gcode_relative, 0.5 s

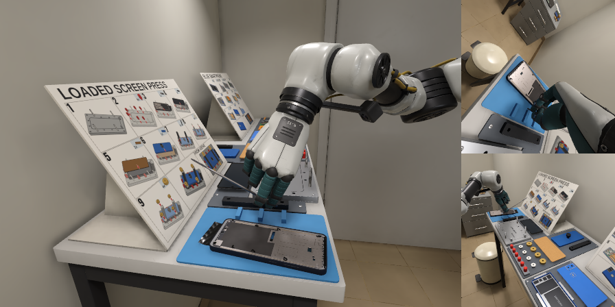R 493 -527 44, 9 -41 -91, 82 55 -17, 0, tips 15 41 124, 23 52 126, 6 53 125, -10 42 56, -22 42 51. Base. Camera 731 -255 240, -51 -80 -31, -83 55 -6

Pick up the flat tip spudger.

G91 G1 X31.4 Y-18.1 Z-0.3 A-11.5 B-12.4 C-3.3 S0.0
M100 (thumb) -0.9 -0.5 1.3
